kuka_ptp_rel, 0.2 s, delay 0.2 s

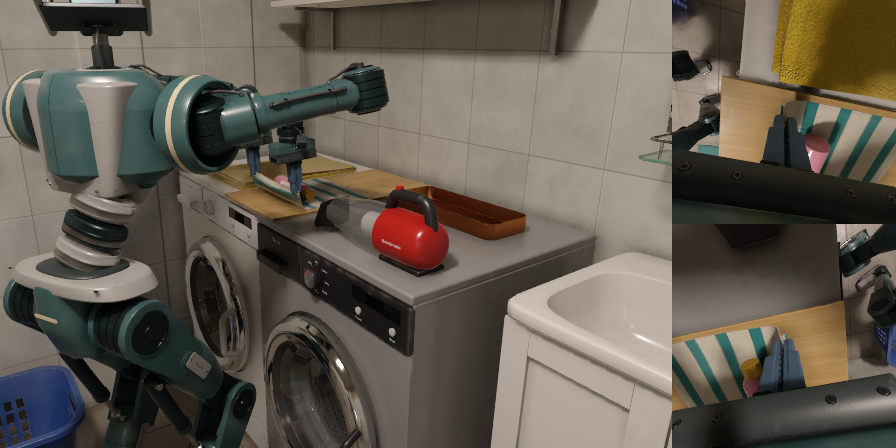R joints 106 48 -109 117 -87 80 6, 413 -191 919, 5 -4 -100, -88 48 -7, 2. L joints 97 12 -101 75 97 -80 123, 527 15 919, 6 -3 -100, 88 -48 7, 3. Torso joints 350. Base. Camera -752 -900 1276, 84 43 -32, 45 -89 0

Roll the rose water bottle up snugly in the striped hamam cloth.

R: PTP_REL {A1 0.23, A2 -0.56, A3 -0.83, A4 -3.02, A5 -3.83, A6 -0.41, A7 -1.89}
R: GRIP(1.9)
L: PTP_REL {A1 0.36, A2 -2.89, A3 -1.38, A4 -5.46, A5 -0.31, A6 4.29, A7 -2.23}
L: GRIP(5.2)
SET_torso({t1 -2.3})
